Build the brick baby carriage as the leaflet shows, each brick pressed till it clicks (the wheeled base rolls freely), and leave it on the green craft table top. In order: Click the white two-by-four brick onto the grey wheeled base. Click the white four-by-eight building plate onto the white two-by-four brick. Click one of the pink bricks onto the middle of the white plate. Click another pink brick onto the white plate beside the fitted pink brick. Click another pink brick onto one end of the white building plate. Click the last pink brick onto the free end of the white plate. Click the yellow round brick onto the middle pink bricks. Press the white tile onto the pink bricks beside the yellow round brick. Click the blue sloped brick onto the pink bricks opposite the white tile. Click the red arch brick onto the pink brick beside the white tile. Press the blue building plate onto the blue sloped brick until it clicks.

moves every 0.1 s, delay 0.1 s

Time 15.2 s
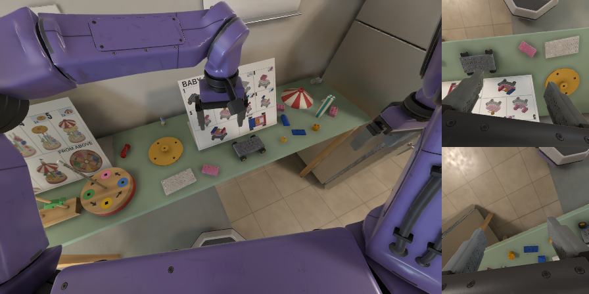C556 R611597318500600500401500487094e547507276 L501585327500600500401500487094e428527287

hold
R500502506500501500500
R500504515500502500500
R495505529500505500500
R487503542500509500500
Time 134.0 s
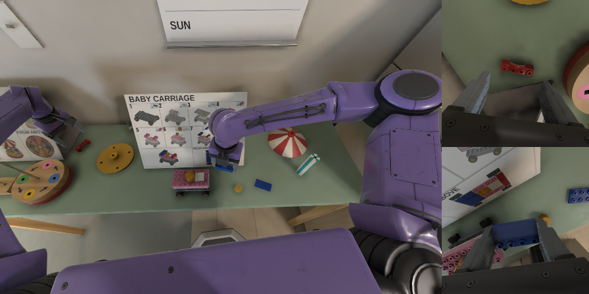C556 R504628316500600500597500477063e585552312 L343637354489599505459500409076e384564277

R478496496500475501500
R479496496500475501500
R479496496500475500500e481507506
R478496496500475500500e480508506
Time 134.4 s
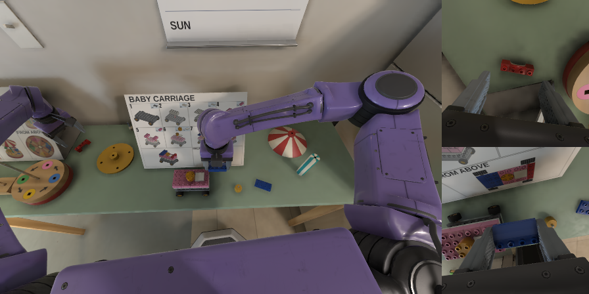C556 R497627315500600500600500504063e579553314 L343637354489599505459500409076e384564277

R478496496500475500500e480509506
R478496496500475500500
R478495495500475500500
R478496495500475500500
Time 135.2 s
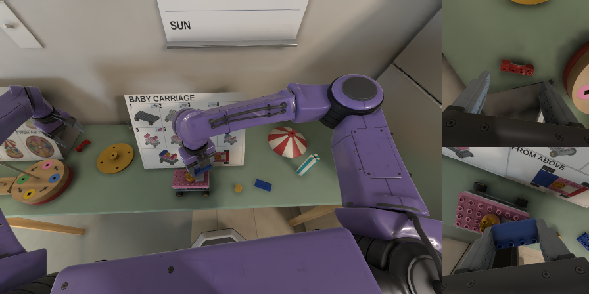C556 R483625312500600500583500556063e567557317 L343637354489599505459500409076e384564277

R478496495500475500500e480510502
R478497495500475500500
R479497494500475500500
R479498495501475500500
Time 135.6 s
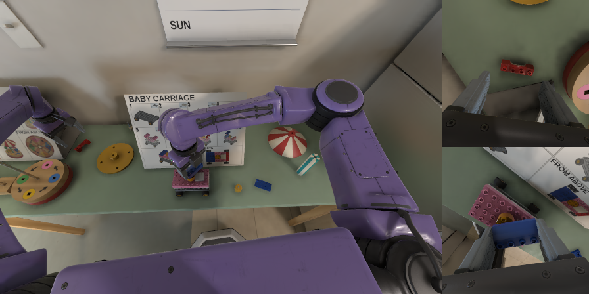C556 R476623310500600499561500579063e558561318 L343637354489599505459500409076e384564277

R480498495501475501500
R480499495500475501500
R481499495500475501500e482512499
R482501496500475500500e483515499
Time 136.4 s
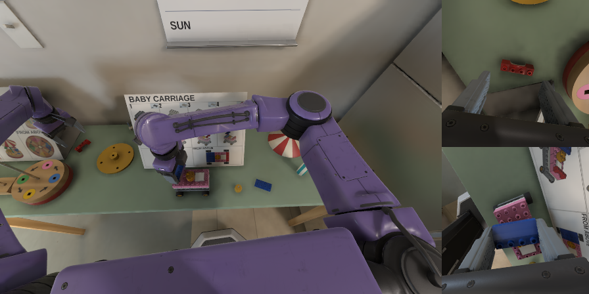C556 R464623308500600500515500599063e548567317 L343637354489599505459500409076e384564277

R496504499500488500500
R499505500500493500500
R500505500
R500504500
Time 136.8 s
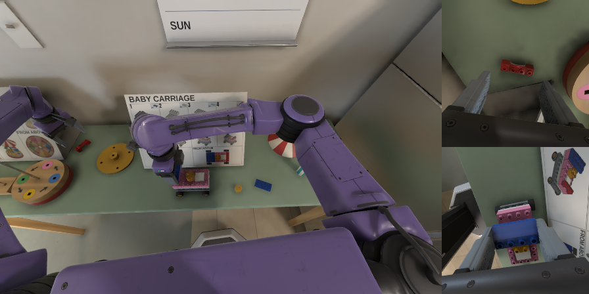C556 R463625307500600499499501600063e546569317 L343637354489599505459500409076e384564277

R500503500
hold
hold
hold
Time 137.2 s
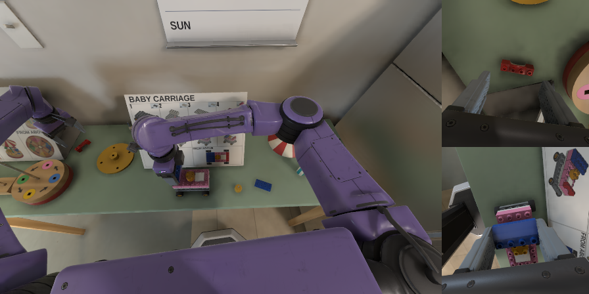C556 R463626307500600500498500600063e546570317 L343637354489599505459500409076e384564277

R499501500
R497503499500499500500
R497508499
R498512499
R499515500
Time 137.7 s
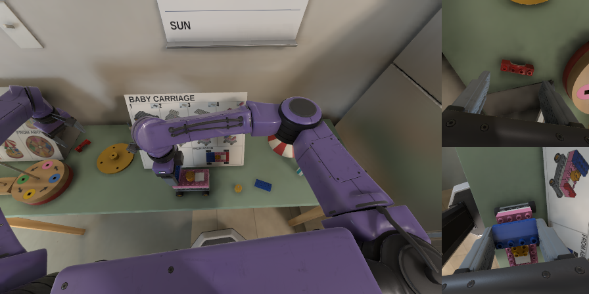C556 R462627307500600499497501600063e545570317 L343637354489599505459500409076e384564277

R500514501e501511500
R500512501e502511500
R500508500
R500505499
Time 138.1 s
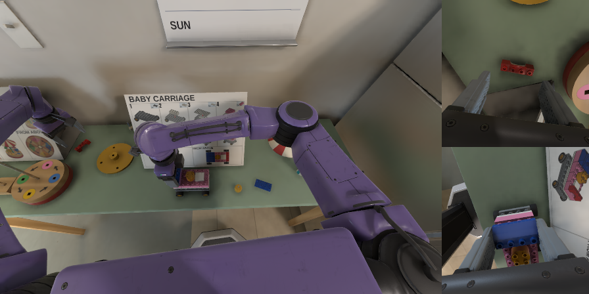C556 R462631307500600499497501600063e545573317 L343637354489599505459500409076e384564277

R500503498
R501504499
R501507499
R501510500
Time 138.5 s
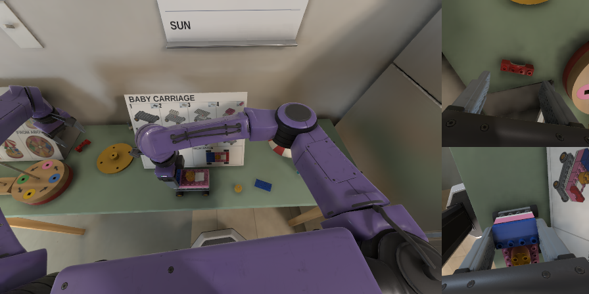C556 R461632307500600500497500600063e545574317 L343637354489599505459500409076e384564277

R500512500
R500513500500500501500
R501515500
hold
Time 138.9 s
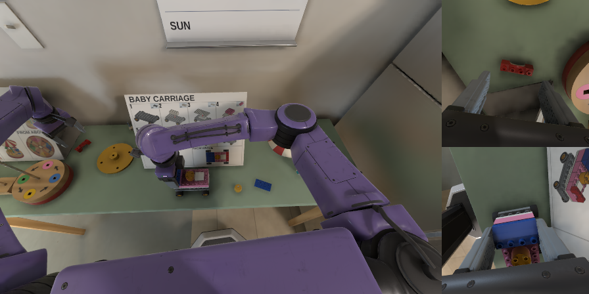C556 R461633308500600500497500600063e545575317 L343637354489599505459500409076e384564277

R501512500499500498500
hold
R500509500500501499500
R501505500
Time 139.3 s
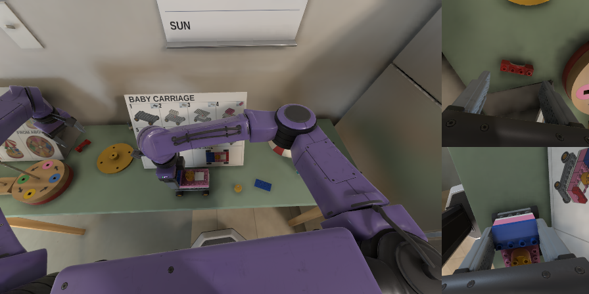C556 R461634308500600500497500600063e545575317 L343637354489599505459500409076e383564277

R501502500
R501501500
hold
hold
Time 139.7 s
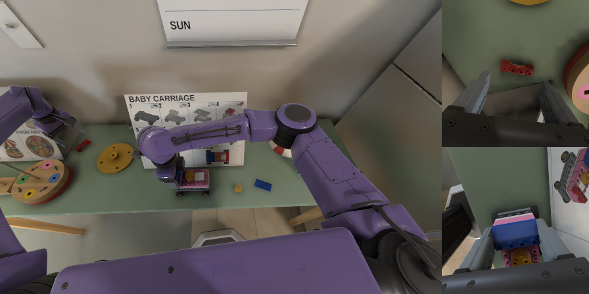C556 R461634307500600500497499600063e545575317 L343637354489599505459500409076e384564277

hold
hold
L500511499
L499522499
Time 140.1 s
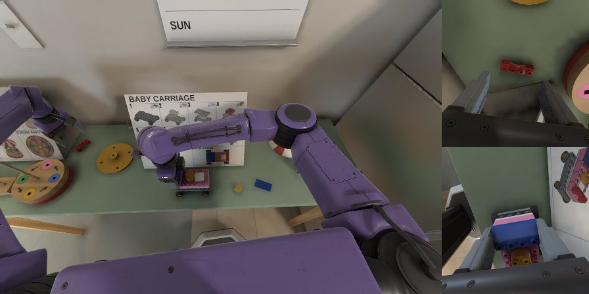C556 R462634307500600500498499600063e545575317 L343637354489599505459500409076e384564277

L499532498500501500500
L498534499
L499531499
L500526500
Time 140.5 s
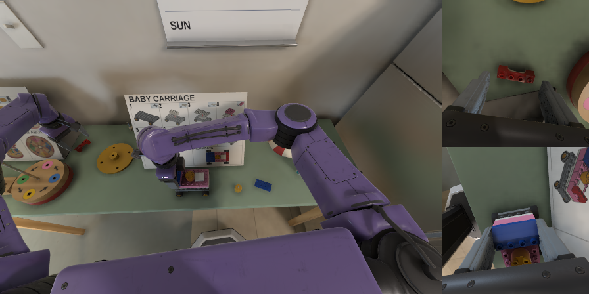C556 R462634307500600500498499600063e545575317 L343646353489599505458500409076e385570278

L500517500
L500509500
hold
R501501500499500500513 L500501500500500500476
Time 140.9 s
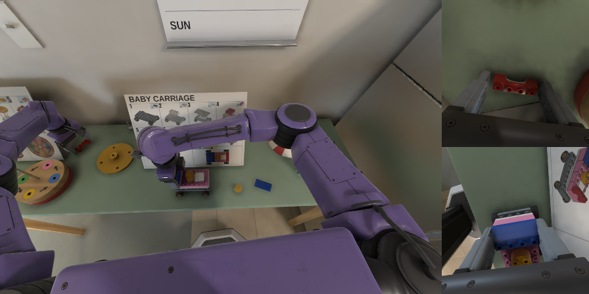C556 R462634307500600500498500600063e545575317 L343652353489599505458500409076e385572279

hold
hold
R500500500
hold
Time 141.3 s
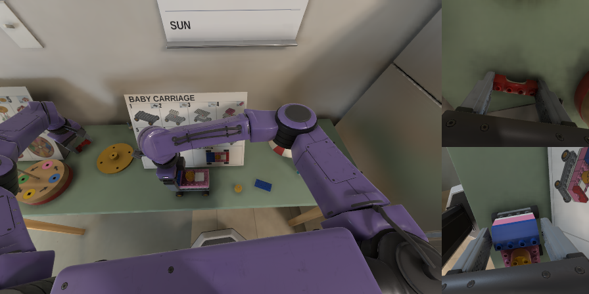C556 R462634307500600500498500600076e545575317 L343652353489599505458500409063e385572279

hold
R500491500 L500492500
R500482500e500490501 L502484500
R502474500e501487501 L508478497500498500500
R505471501500501500500 L518477493500496500500
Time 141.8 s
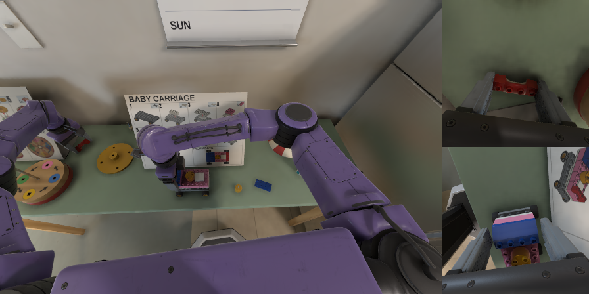C556 R462631307500600500498500600076e546572317 L343649353489599505458500409063e384570278

R515472504500503500500 L534477486500494500500
R526476507500505500500 L548478480500493500500
R542482512500507500500e541487505 L559480475500493499500
R555487516500509500500e554492504 L565481473500493499500
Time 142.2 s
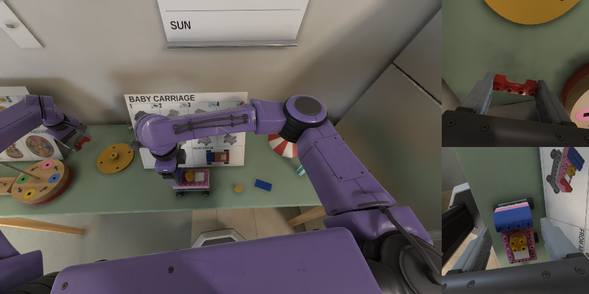C556 R467623309499600500501500600076e553567318 L353642349488599505463500407063e379560268

R564493519500509499500e562495501 L568483472499494499500
R569496520500509499500e567499497 L568484472499494499500
R570499520500509499500 L568486471499494499500
R571500520500509499500 L568486471499494499500
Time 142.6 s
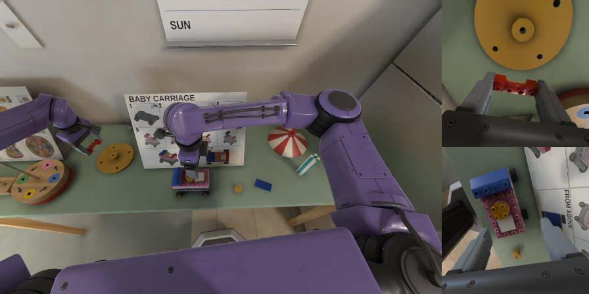C556 R486621315499600500510500599076e573567318 L374637341488599504470500405063e375554259

R571501520500509499500 L568487471499494500500
R571501520500509499500e566504476 L568487472499494500500
R571501520500510499500e564505471 L568488473500494500500
R571501520500510499500e561508467 L569488474500493499500
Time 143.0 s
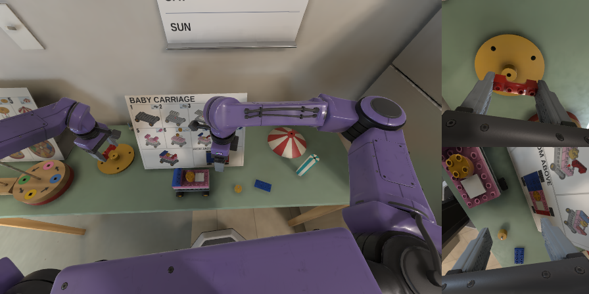C556 R507621321499600501520500598076e594568311 L395633333488599503476500403063e374552256

R571500521500510499500 L569488475500493499500
R570500520500509499500 L570488475499493499500
R565501519499509499500 L570489476499493500500
R558501517499508500500 L570490477499494500500
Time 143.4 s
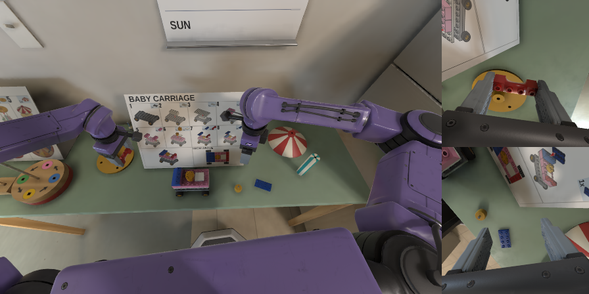C556 R529620327499600501530499595076e611569300 L416629325488599503483501401063e377547259

R546501513500507500500 L570491479499494500500
R533501510500506500500 L571493480500494499500
R519500505500504499500 L572494481500494499500
R509500503500503499500 L572494482500494499500
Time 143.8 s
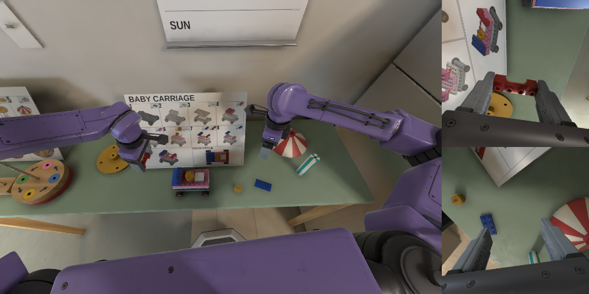C556 R543621332499600500537500593076e618569292 L438626318487599502490500400063e385542269

L572495483499494499500
L573495483499494499500
R501500500 L573496483500495499500
L572496484500495499500
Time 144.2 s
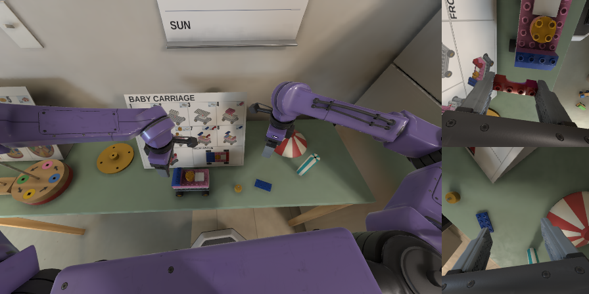C556 R545621332500600500539500592076e618569292 L458624314487599501496500400063e395540278

L565498486500496499500
L557499489499496499500
L545501492
L534502494
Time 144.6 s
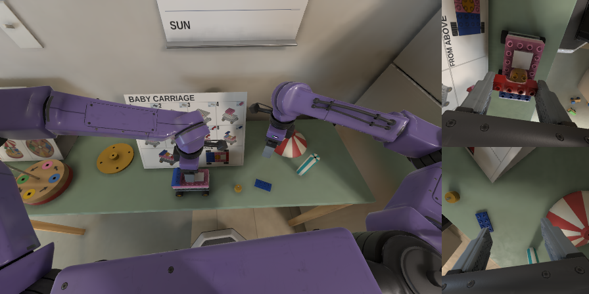C556 R545621332500600500539500592076e618569292 L478623309487599500501500400063e410539289

L521504496500499499500
L511505498
hold
L501503500
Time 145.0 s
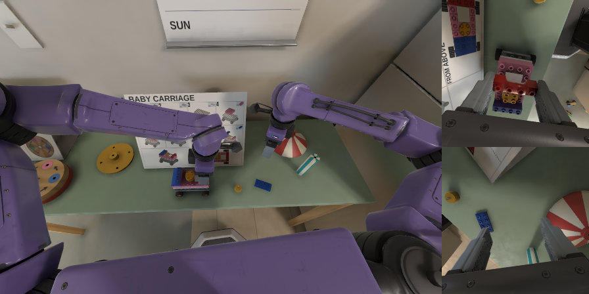C556 R545621332500600500539500592076e618569292 L487624308487599500503500400063e417540292

hold
hold
hold
L503502501
L505504502
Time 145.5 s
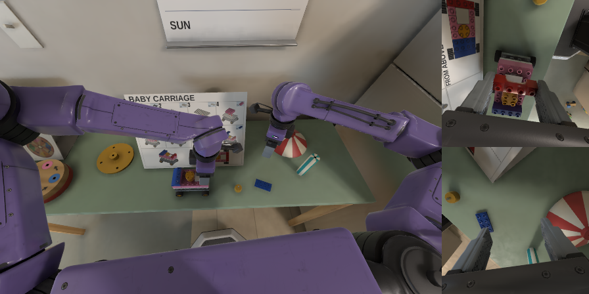C556 R545621332500600500539500592076e618569292 L487625308488599500503500400063e417541293

L505508502
L503512502
L501514501
L500514501
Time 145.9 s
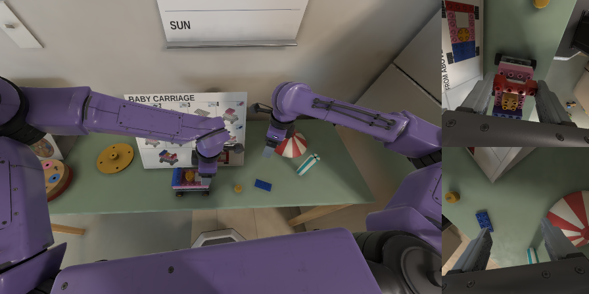C556 R545621332500600500539500592076e618569291 L488627308488599499503500400063e419542294

L499511500
L498509500
L498506499
hold
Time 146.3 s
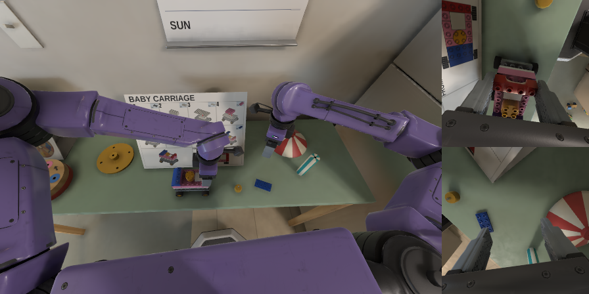C556 R545621332500600500539500592076e619569291 L488631309488599500503500400063e419544295

hold
L499503499
hold
hold
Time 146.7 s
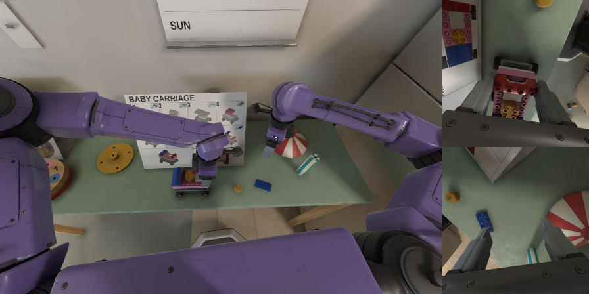C556 R545621332500600500539500592076e618569292 L488631309488599500503500400063e419544295

L500500500
L500497500
L500495500
L500493500
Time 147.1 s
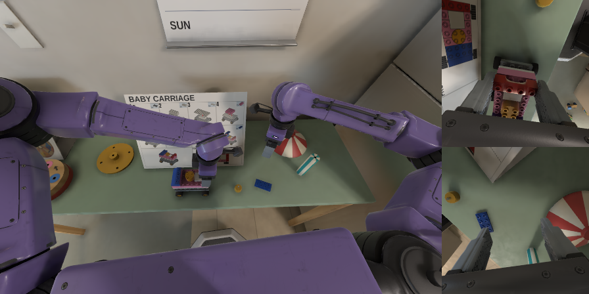C556 R545621332500600500539500592076e618569292 L488631309488599500503500400063e419544295

L500495500
L500499500
hold
L500502500
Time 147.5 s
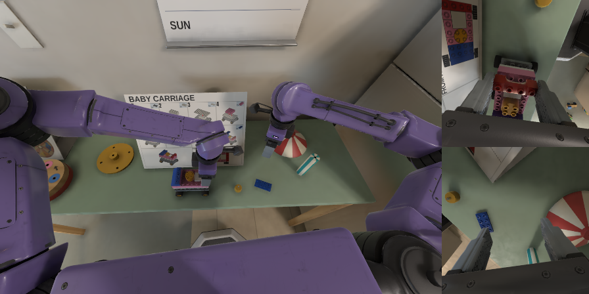C556 R545621332500600500539500592076e619569292 L488630309488599500503500400063e419543294

hold
hold
hold
L500501500
L500502500
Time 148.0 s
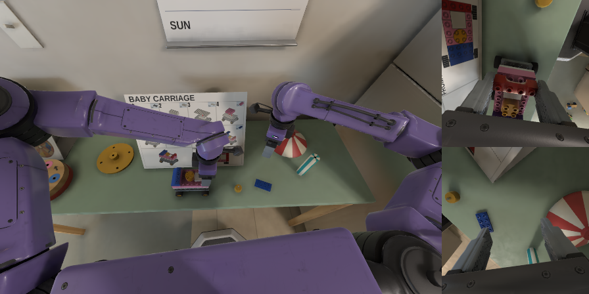C556 R545621332500600500539500592076e619569292 L488630309488599500503500400063e419543294

L500503500
L499504499
L499504499
L499503498
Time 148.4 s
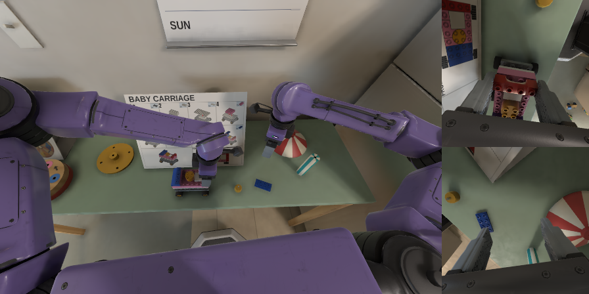C556 R545621332500600500539500592076e618569292 L488631309488599500503500400063e419544295

L499502499
L499502500
hold
hold
